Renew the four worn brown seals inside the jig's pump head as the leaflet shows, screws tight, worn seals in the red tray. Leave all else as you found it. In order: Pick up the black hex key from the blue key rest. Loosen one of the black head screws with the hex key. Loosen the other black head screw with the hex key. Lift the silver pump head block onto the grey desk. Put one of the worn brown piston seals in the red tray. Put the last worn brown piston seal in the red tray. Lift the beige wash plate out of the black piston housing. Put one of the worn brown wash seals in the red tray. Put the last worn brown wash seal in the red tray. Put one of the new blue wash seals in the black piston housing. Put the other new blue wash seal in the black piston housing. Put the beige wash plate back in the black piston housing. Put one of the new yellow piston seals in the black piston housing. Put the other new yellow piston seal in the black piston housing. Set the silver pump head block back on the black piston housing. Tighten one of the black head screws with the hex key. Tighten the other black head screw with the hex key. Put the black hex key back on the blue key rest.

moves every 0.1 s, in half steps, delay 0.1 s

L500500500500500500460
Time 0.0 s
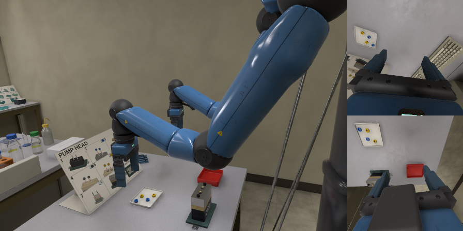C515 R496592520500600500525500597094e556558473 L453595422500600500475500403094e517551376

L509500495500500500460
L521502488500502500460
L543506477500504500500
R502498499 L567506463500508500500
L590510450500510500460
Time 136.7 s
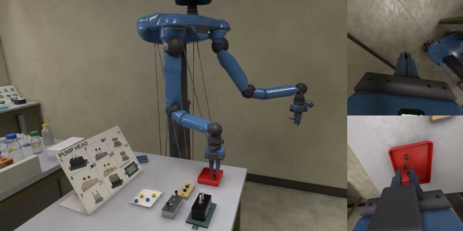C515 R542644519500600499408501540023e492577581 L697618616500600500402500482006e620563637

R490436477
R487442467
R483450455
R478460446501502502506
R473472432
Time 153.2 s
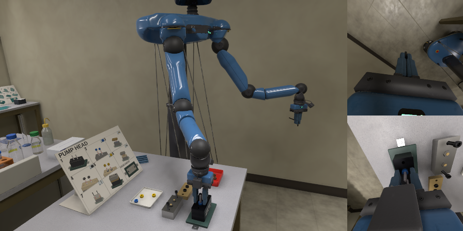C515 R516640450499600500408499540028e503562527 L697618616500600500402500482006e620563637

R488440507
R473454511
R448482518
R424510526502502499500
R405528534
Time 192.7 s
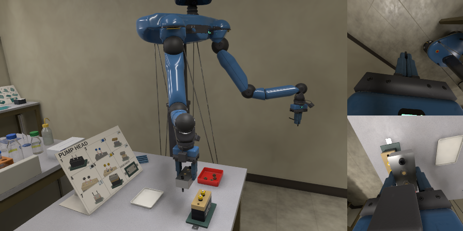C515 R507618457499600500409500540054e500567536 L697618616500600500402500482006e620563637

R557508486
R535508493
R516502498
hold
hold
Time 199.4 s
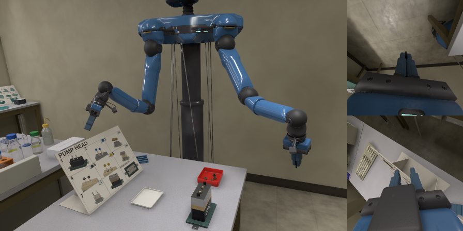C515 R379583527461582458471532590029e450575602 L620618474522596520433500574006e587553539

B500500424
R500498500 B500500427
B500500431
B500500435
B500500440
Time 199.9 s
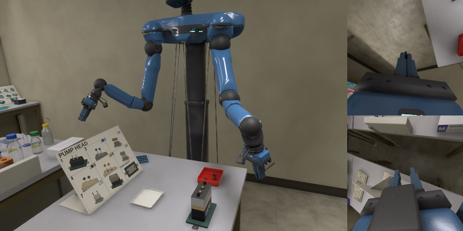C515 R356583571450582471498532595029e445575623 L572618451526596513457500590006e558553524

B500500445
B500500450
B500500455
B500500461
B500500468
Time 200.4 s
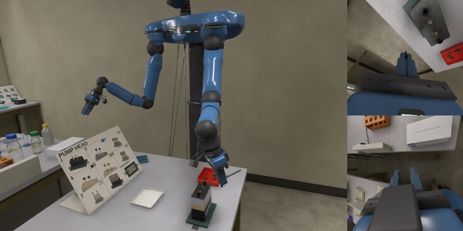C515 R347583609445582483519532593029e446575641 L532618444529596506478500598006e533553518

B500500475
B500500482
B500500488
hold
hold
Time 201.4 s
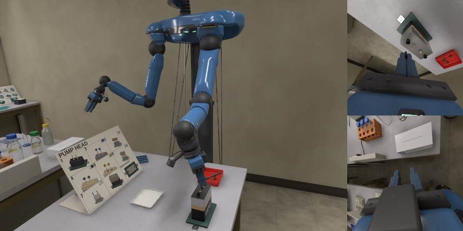C515 R347583622444582487526532591029e447575645 L518618444529596504485500599006e526553517

R504548505504500482500
R505568506506502475500
R507588509507502467500
R509604511508502461500
R509610511508502458500
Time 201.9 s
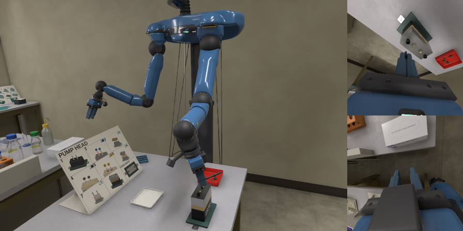C515 R348602624464593492533520592029e442573645 L518618444529596504485500599006e526553517

R510606510508500458500
R509590508506500465500
R511572507506502472500
R508550507505502481500
R504528502501500489500
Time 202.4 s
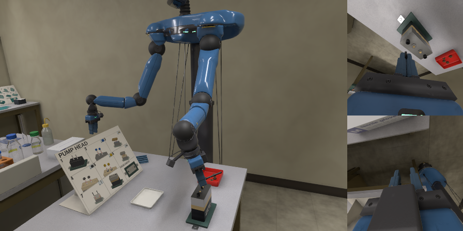C515 R350627626497600499538502592029e430569643 L518618444529596504485500599006e526553517

R501512502
R501502502
hold
hold
L488506501500502500500
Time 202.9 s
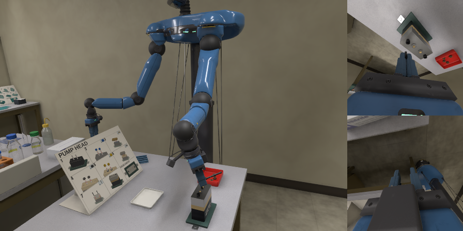C515 R351629627500600500538500592029e429568642 L518618444529596504485500599006e526553517

L478516502
L482522499500502500500
L492524499
L497518500
L500508500
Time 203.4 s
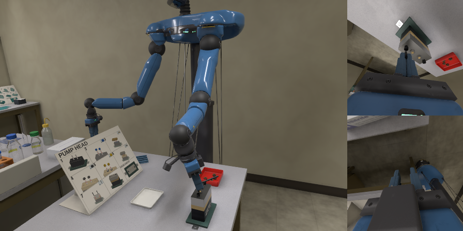C515 R351629627500600500538500592029e429568643 L515623444529596504487500599006e524551515

L501504502
L501506502
L498504501
hold
L500502500499500506500
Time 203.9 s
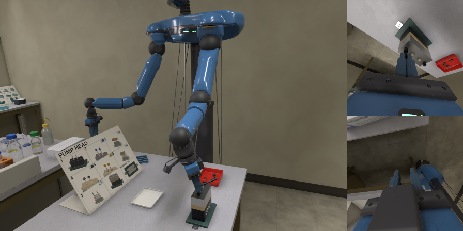C515 R351629627500600499538501592029e429568642 L515624444529596504487500599006e524550515

L502502499498500514500
L503504500497500522500
L503506500496500528500
L504506502496496531500
L504506502496490528500
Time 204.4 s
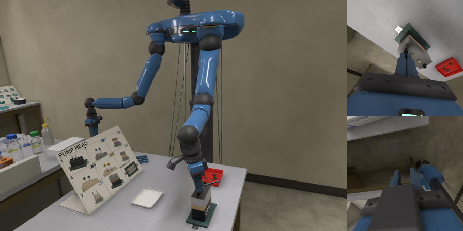C515 R351629627500600499538501593029e429568642 L515625444510599501486500599006e531557520

L501504502498480517500
L501502502499472506500
L501500502500480500500
L500500500
hold
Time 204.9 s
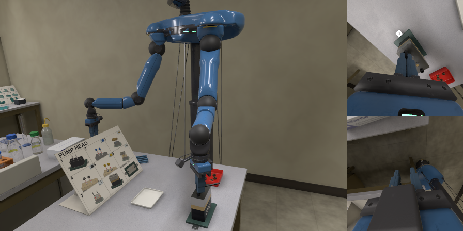C515 R351629627500600499538501592029e429568643 L516626445500600500471500596006e533558522

hold
L500500497500544500500
L499500493500590500500
L499500493500608500500
L497500492498610501500
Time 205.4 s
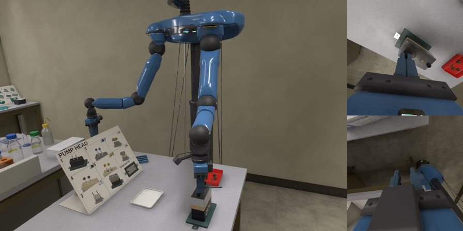C515 R351629627500600500538501592029e429568643 L516626443500600500525500597006e533557521

L497500492498612501500
L495500494500612500500
L494500495500610500500
L493500498500610500500
L492500499500612500500
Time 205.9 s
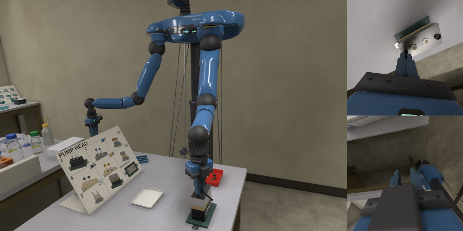C515 R351629627500600500538500592029e429568643 L514626442500600500596500526006e532556519

L493500501500612500500
L492500503500610500500
L492500503500610500500
L494500505501610502500
L495500506501612502500
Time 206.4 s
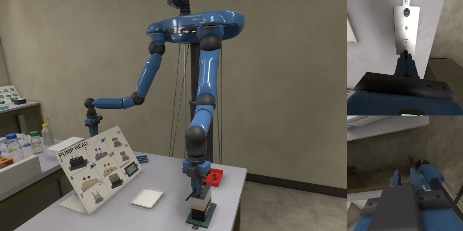C515 R351629627500600499538501592029e429568643 L512626442500600500571500429006e531556519

L496500508500612500500
L499500508500610500500
L499500508500610500500
L502500509500610500500
L503500508500612500500
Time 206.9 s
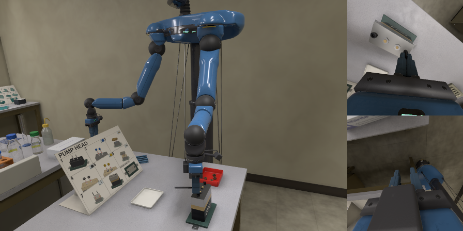C515 R351629627500600500538500592029e429568643 L511626445500600500473500404006e531558521

L506500508500612500500
L506500505500610500500
L506500505500610500500
L508500504500610500500
L508498501500604500500
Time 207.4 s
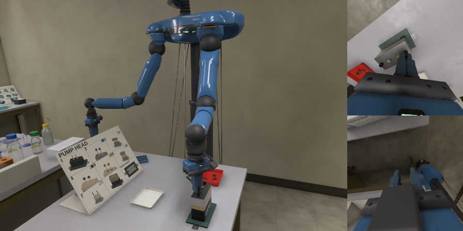C515 R351629627500600499538501592029e429568643 L513626446500600500403500476006e533559523

L506492501500564500500
L503484500500514500500
L497486500499454498500
L494494499499408498500
L492498499500388500500
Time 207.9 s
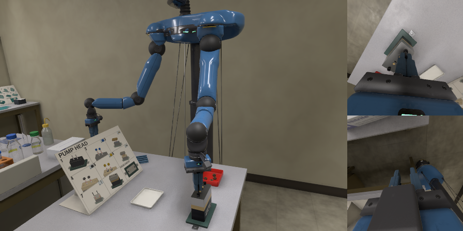C515 R351629627500600499538501592029e429568642 L513624446500600499405500469006e532559524

L492498496500386500500
L492500493500386500500
L497500492500384500500
L498498491500384500500
L498498491500384500500
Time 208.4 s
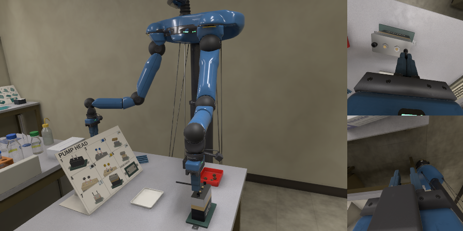C515 R351629627500600500538500592029e429568643 L511624444501600500484500401006e531558521

L501500494500384500500
L502500493500384500500
L504498492500386500500
L507498492500386500500
L509500495498384501500
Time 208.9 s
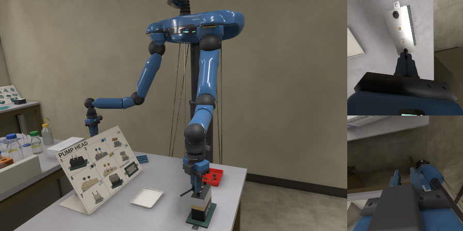C515 R351629627500600500538500592029e429568643 L512624442500600501581500441006e531556519

L509500498498384501500
L508500501500384500500
L508498501500384500500
L507498502493384498500
L506498505491384495500
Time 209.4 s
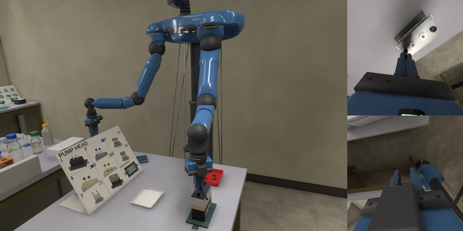C515 R351629627500600500538500592029e429568643 L514624442501600498589500546006e532557520

L505498506490384490500
L503500508491386489500
L501500507493386488500
L501500507497384487500
L501500507502384486500
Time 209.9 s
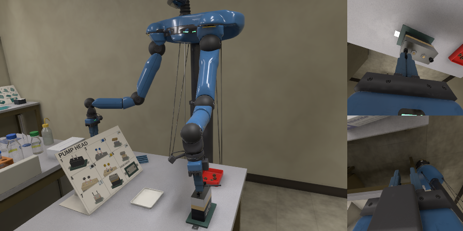C515 R351629627500600499538501592029e429568643 L515624444514599500500500600006e529556520

L499500506503392488500
L498502504499432493500
L498506501497478502500
L501510502489496521500
L504508502481500535500
